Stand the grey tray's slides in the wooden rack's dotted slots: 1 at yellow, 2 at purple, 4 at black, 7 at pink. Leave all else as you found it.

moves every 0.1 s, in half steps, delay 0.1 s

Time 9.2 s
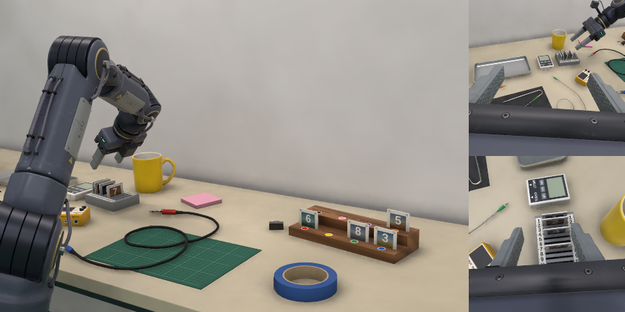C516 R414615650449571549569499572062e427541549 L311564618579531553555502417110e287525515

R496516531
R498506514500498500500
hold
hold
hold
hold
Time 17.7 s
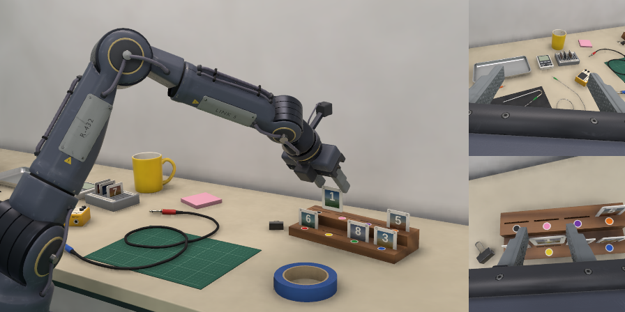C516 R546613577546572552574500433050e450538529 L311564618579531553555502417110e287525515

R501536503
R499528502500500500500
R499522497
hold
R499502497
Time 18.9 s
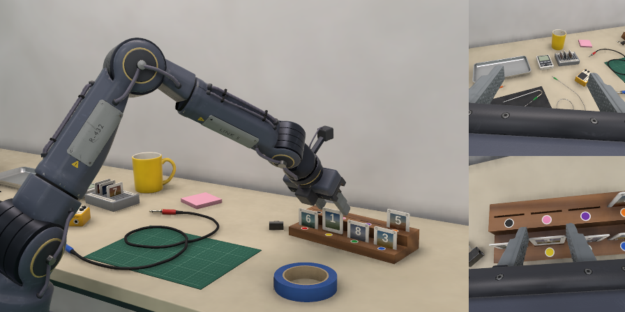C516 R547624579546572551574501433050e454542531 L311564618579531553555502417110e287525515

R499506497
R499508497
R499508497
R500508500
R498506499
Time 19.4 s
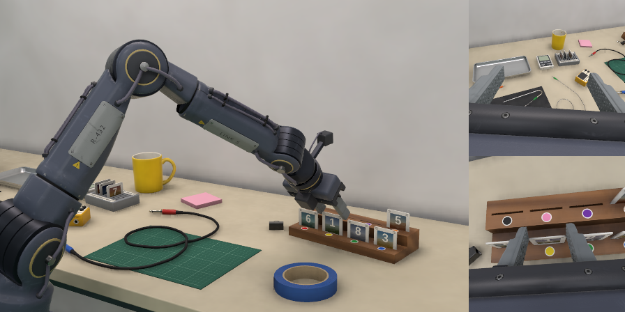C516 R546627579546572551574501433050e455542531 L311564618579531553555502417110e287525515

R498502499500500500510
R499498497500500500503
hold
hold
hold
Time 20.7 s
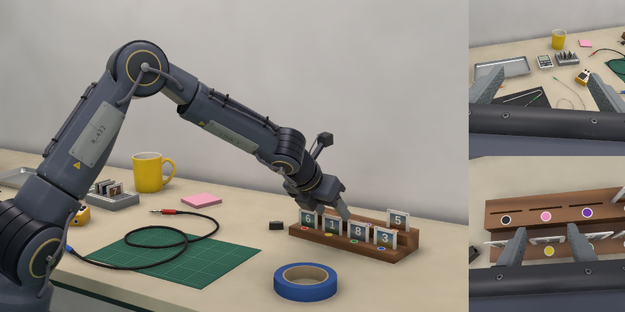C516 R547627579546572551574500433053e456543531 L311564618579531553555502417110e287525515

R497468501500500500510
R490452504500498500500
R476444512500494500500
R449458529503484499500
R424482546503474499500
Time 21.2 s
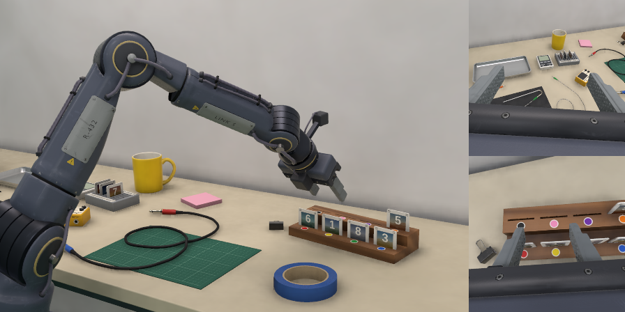C516 R543616581545572553576500435063e451539529 L311564618579531553555502417110e287525515

R412494554502468501500
R408500555502468501500
R406502554504470502500
R403504555504468502500
R409504553503468499500
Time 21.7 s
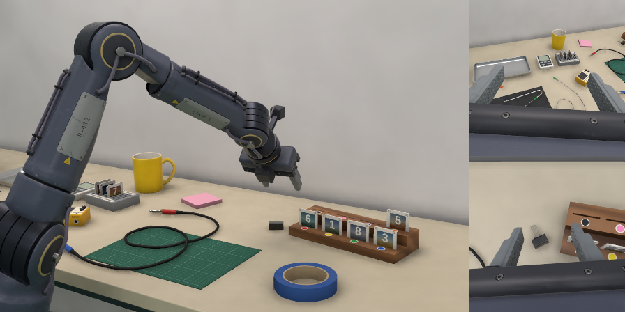C516 R518615596527571565592502460063e445533523 L311564618579531553555502417110e287525515

R409504553502470501500
R406502554504470502500
R407502552504470502500
R408502550502468501500
R405504551502468501500
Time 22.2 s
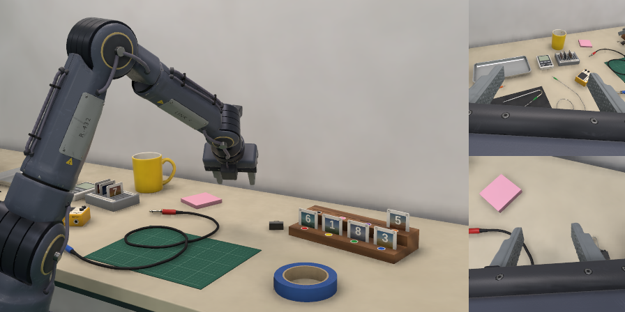C516 R493617611507569572599503488063e443532523 L311564618579531553555502417110e287525515

R407504552504468500500
R407502552504468500500
R408502550502470501500
R403502551502468501500e485510535
R408502548504470502500e486512538
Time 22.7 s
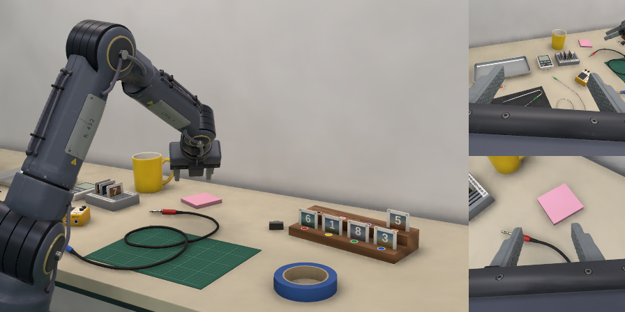C516 R467618626485568572598503518063e442533528 L311564618579531553555502417110e287525515

R408502548504470502500
R408502548503470499500
R408504548503468499500
R410504549504470502500
R411502547504470502500
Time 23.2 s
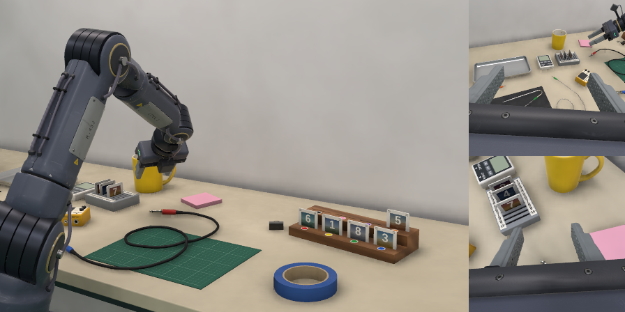C516 R442619640464566566589502546063e438537539 L311564618579531553555502417110e287525515

R409502547504470502500
R407502546504470502500
R415502543503472499500
R428502537503476499500
R448500526502482501500
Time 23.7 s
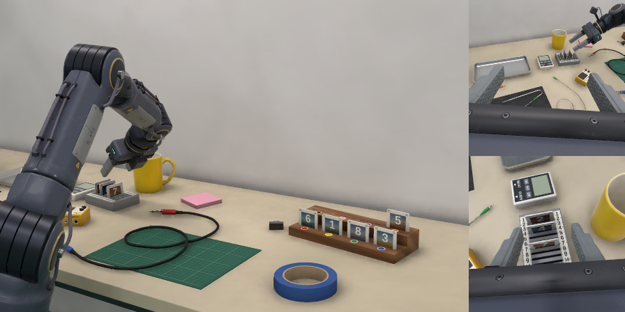C516 R418620653447564555573501569063e433545552 L311564618579531553555502417110e287525515

R464500518502488501500
R484498508502494501500
R496498500
hold
hold
hold
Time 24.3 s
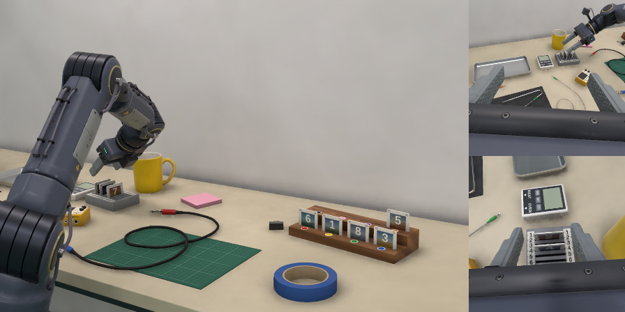C516 R411621657443564552567500574063e431549557 L311564618579531553555502417110e287525515

hold
R503500497
hold
R503498497
hold
R501498498
hold
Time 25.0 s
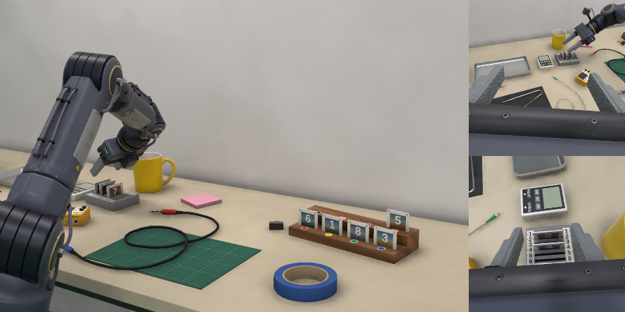C516 R412621657443564552567500574063e431549557 L311564618579531553555502417110e287525515

R495504502
R487512510
R483518515
R486524512
R493524506
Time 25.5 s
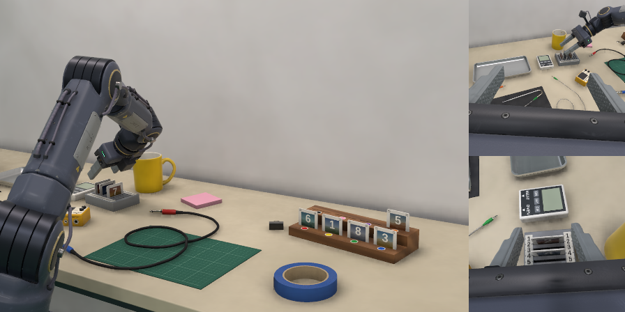C516 R409624659443564552567500574063e430551559 L311564618579531553555502417110e287525515

R497524501
R498518499
R499512497
hold
R501500498
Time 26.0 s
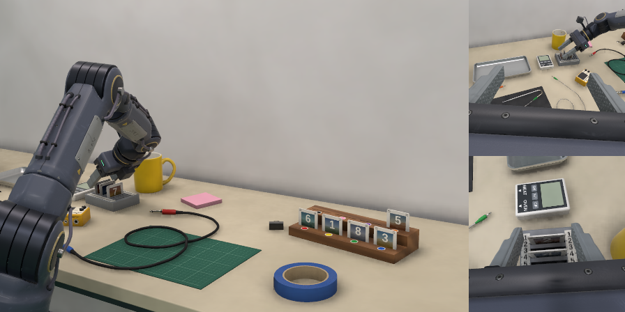C516 R408629660443564552567500574063e430554562 L311564618579531553555502417110e287525515

R501498498500500500484
hold
hold
hold
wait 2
R501486498500500500496
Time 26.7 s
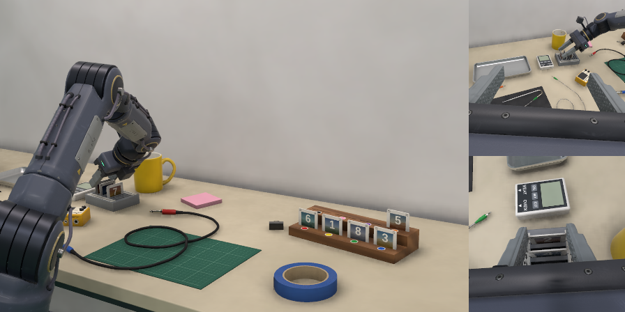C516 R408629660443564552567500574050e430554562 L311564618579531553555502417110e287525515

R501472498
R501464498
R501458498
R501440498
R506424496
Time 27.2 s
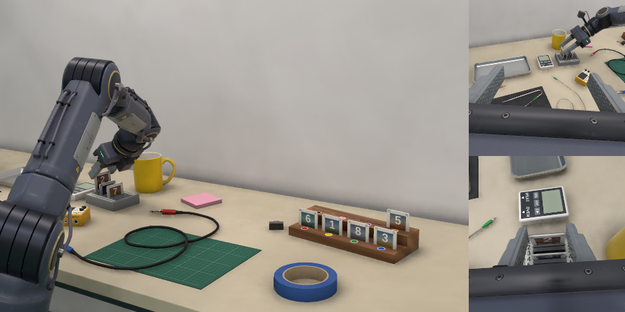C516 R408622660443564552567500574049e429551560 L311564618579531553555502417110e287525515

R528426484500508500500
R555438471500516500500e503460456
R578462459500522500500e512460451
R591488453500526500500
R598500452500528500500
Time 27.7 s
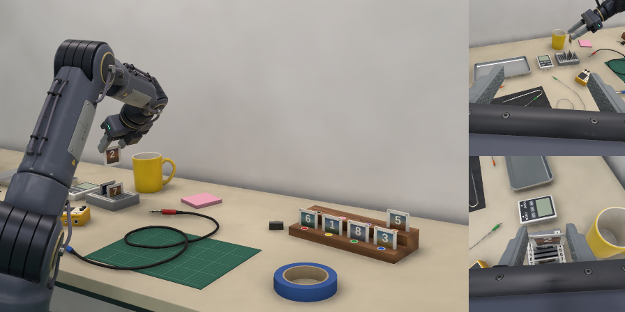C516 R419606654449564557575500566049e430542549 L311564618579531553555502417110e287525515

R599502450500528500500
R594502450500526500500
R594500452500526500500
R594500450500528500500
R597500449501528498500
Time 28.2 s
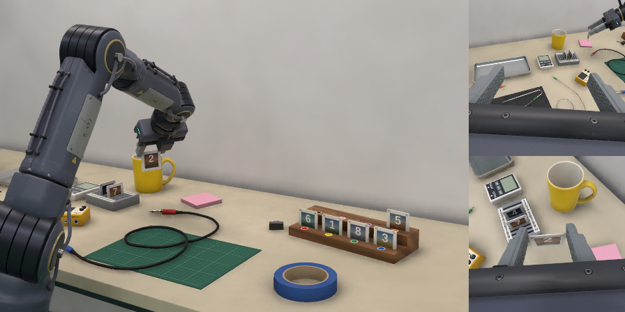C516 R446606641465563569589501545049e437535536 L311564618579531553555502417110e287525515

R594500450499526497500
R594500450498526499500
R598500448500528500500
R598500448500528500500
R597500449500528500500
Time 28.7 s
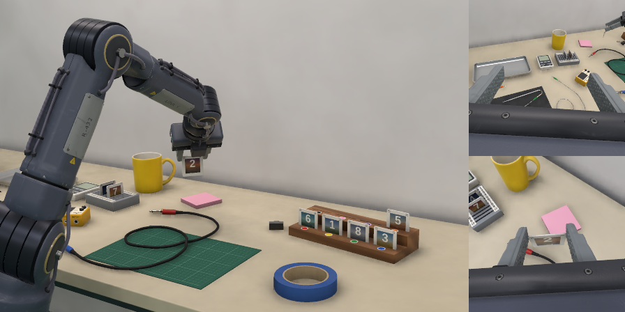C516 R472606628485564575598500520049e441533527 L311564618579531553555502417110e287525515

R597500449500528500500
R598500448500528500500
R595500449500528500500e508502497
R595500449501528498500
R595500449501528498500
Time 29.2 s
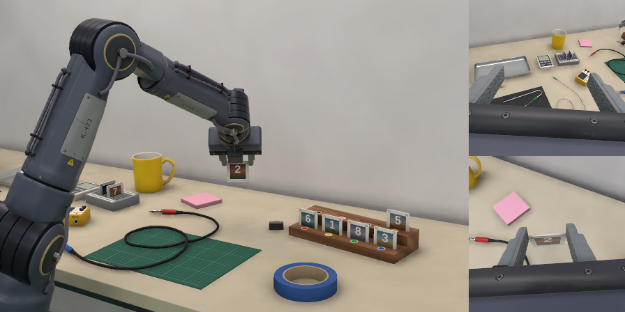C516 R499607614505564577600501493049e445533523 L311564618579531553555502417110e287525515

R596500447500528500500
R597500445500528500500
R594500446501526498500
R597500445499528497500
R594500446500528500500
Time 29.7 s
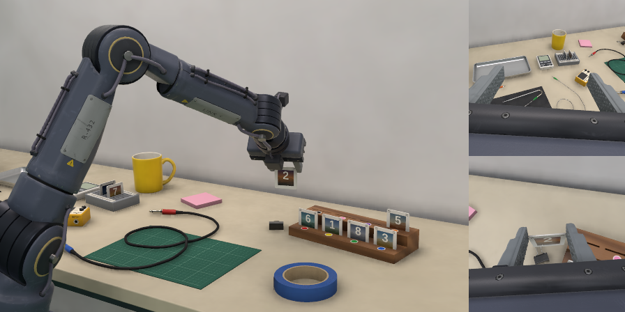C516 R526607599525564573595500468049e449535523 L311564618579531553555502417110e287525515

R594500446500528500500
R597498445501528498500
R591498447501526498500
R587500447500526500500
R575500455500522500500
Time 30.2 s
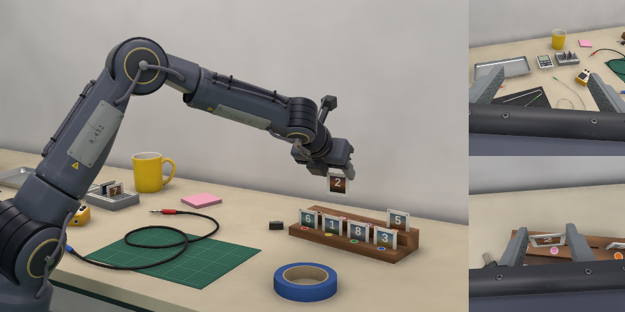C516 R552608584543564564583500444049e457542527 L311564618579531553555502417110e287525515

R557498467501518498500
R535498478501512498500
R515498489
R504496495
hold
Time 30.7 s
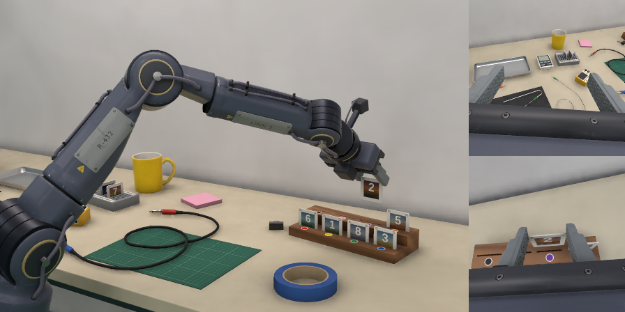C516 R566608577552564557575500433049e462547529 L311564618579531553555502417110e287525515

hold
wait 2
R496498498
R494498498
hold
hold
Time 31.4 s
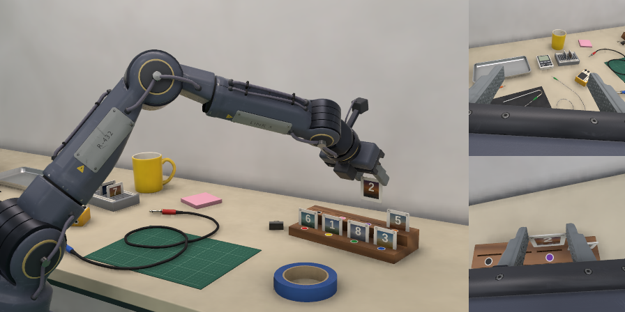C516 R566608577552564557575500433049e462547529 L311564618579531553555502417110e287525515

hold
R500514500
R501530503e507514514
R501538503e509518515
R501538503497500501500e510516508
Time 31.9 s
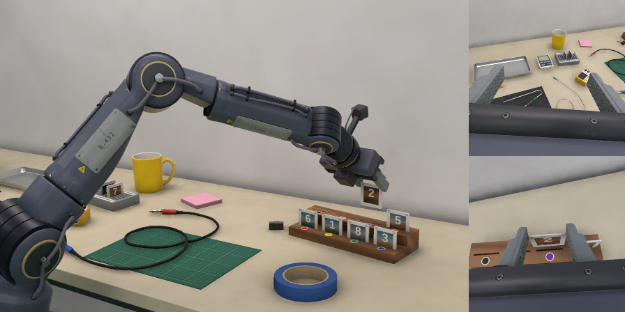C516 R566612577551564558575500433049e463548530 L311564618579531553555502417110e287525515

R501532498e509512504
R498524499
R499512497
hold
hold
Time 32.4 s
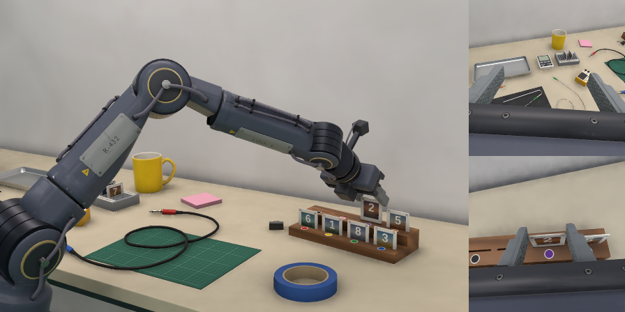C516 R566619577551565557575499433049e465551532 L311564618579531553555502417110e287525515

hold
R497498501
R497500501
R498502499
R498504499
R498506499
R498506499
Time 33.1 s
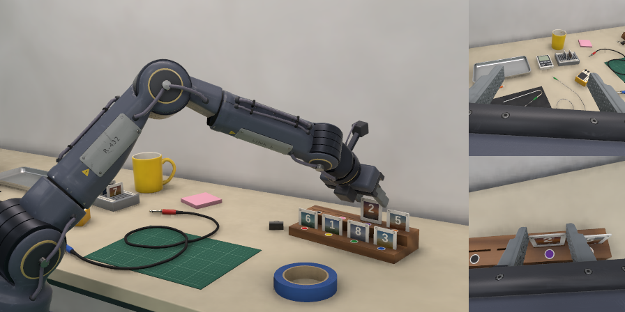C516 R566620578551565557575499433049e465551532 L311564618579531553555502417110e287525515

R498496499
hold
hold
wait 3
R499496497
R500494496503500499500
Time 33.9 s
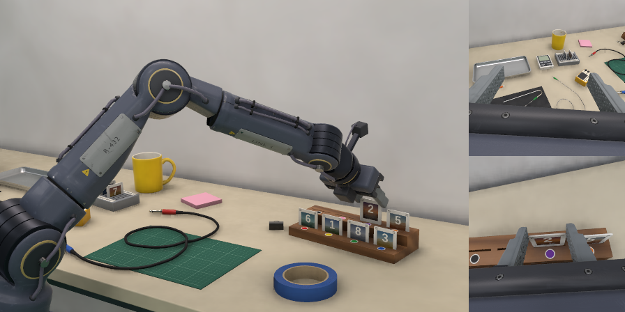C516 R566620578551565557575499433049e465551532 L311564618579531553555502417110e287525515

hold
R499496497
hold
R498502499
R499506497
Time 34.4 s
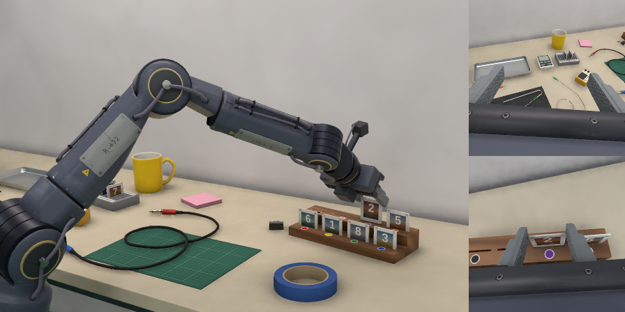C516 R566620577551564557575500433049e465551531 L311564618579531553555502417110e287525515

R499508497
R499508497
R498508499
R498506499
R499504497
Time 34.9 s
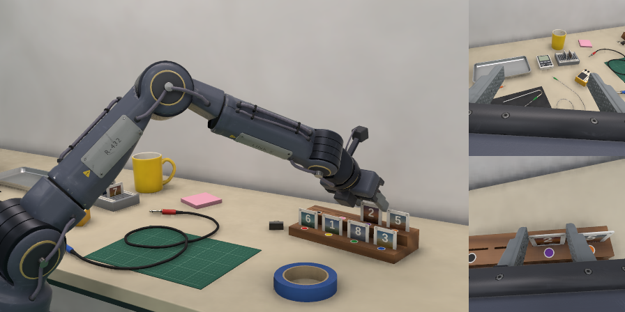C516 R566622578551564557575500433049e466552531 L311564618579531553555502417110e287525515

R499502497501502498510
R499498497501500498503
R498496499500500500500
hold
R499498497500500500500
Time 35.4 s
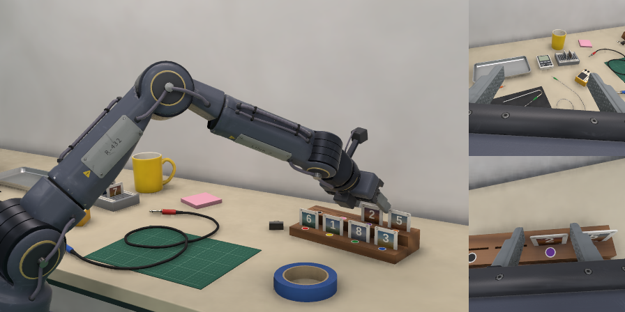C516 R566623578552563557574500433057e466552531 L311564618579531553555502417110e287525515

R499498497
hold
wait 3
R498492499
R498486499
R499476497
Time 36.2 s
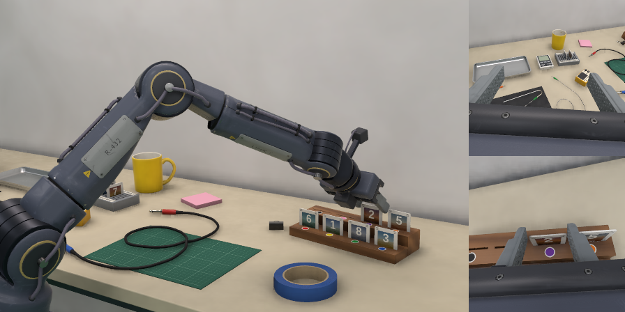C516 R566622577552563557574500433052e466552531 L311564618579531553555502417110e287525515

R496468498500498500510
R482456508500494500500
R461452521500490500500
R432468534500482500500
R406492548500472500500
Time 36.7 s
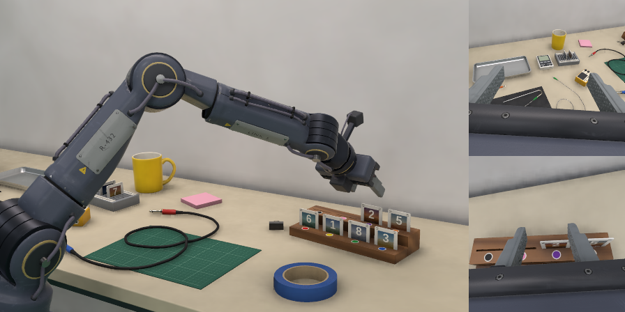C516 R562613579550563559577500436061e462547529 L311564618579531553555502417110e287525515

R398504553500470500500
R398504553500470500500
R399504551500470500500
R399504551500468500500
R396504552499468502500
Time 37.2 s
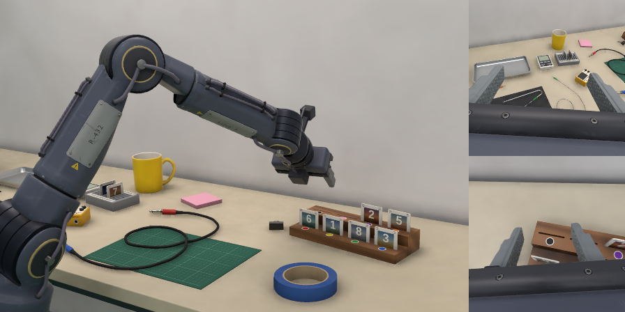C516 R536613593532563570591499459062e454539524 L311564618579531553555502417110e287525515

R396506552499470502500
R397504550500470500500
R398504548500468500500e482492508
R395504549499468502500
R397506550499470502500
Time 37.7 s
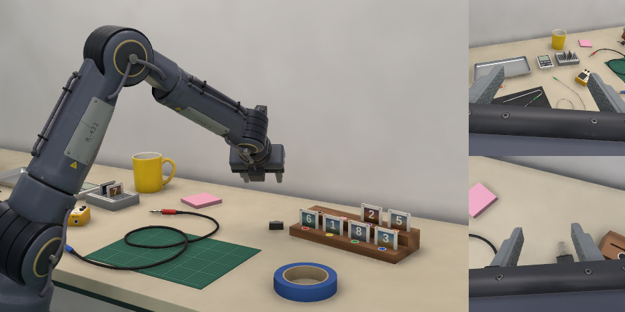C516 R508615608510564576599499487062e449535523 L311564618579531553555502417110e287525515

R397506550500470500500
R395504549500468500500
R396504548500468500500
R398504548500470500500
R398504548500470500500
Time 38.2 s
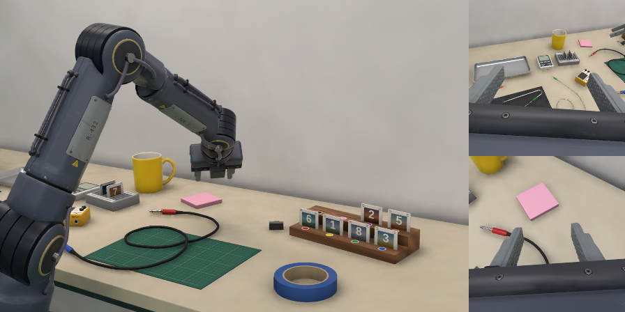C516 R479617622488564576599499516062e445535527 L311564618579531553555502417110e287525515

R398504546500470500500
R401504545500470500500
R398504546499470502500
R398504546499470502500
R399504545500470500500
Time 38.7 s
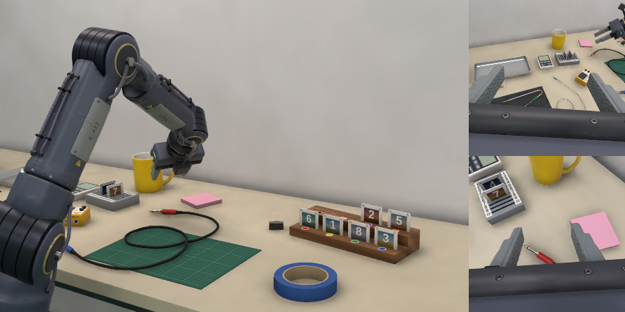C516 R451618636467565569590500544062e442537537 L311564618579531553555502417110e287525515

R397504544500470500500
R402504544500470500500
R407504541500472500500
R418502535500476500500e470526546
R440500525500482500500
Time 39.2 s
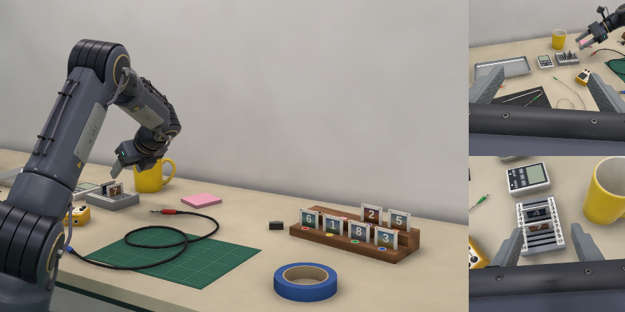C516 R424620648449565556574500567062e436544549 L311564618579531553555502417110e287525515

R461500516500488500500
R482500508502494501500
hold
hold
R501496498500500500500
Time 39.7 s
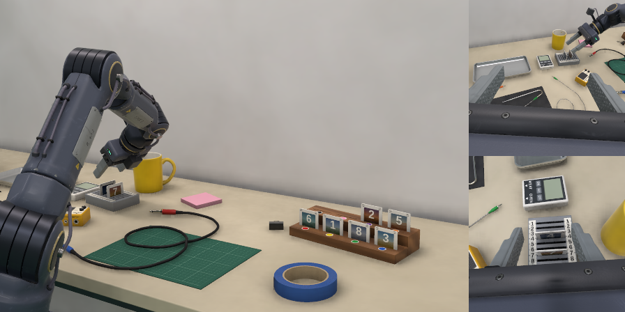C516 R414621653444565551567500574062e432547555 L311564618579531553555502417110e287525515

hold
hold
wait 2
R503500497
hold
hold
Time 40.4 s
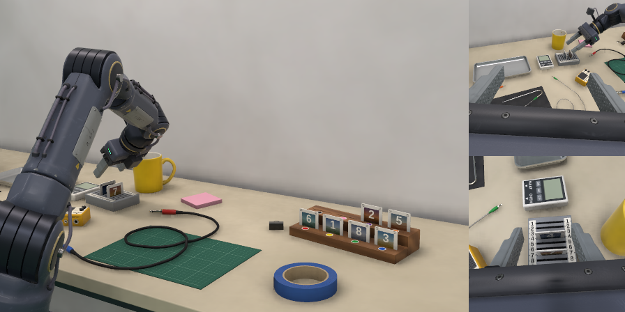C516 R415621653444565551567500574062e432547555 L311564618579531553555502417110e287525515

hold
R492506508
R483514515
R483522515
R487524510500502500500
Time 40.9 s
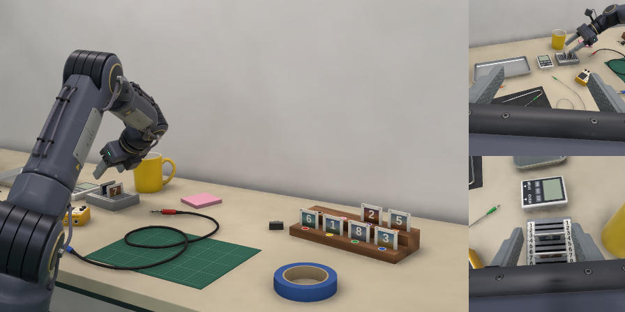C516 R413622655444565551567500574062e431548556 L311564618579531553555502417110e287525515

R496524505
R498522499
R501514498
R501506498
R501502498
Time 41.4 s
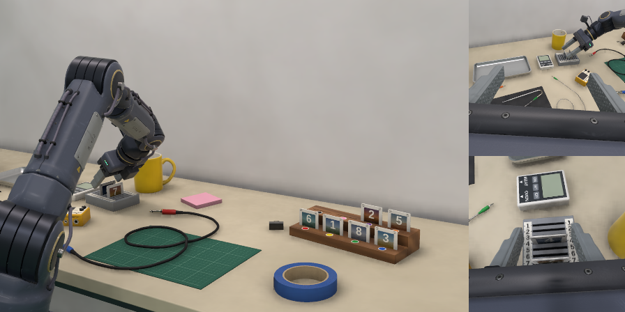C516 R411629656444565551567500574062e431551559 L311564618579531553555502417110e287525515

hold
R499498497500500500484
hold
R501498498
hold
hold
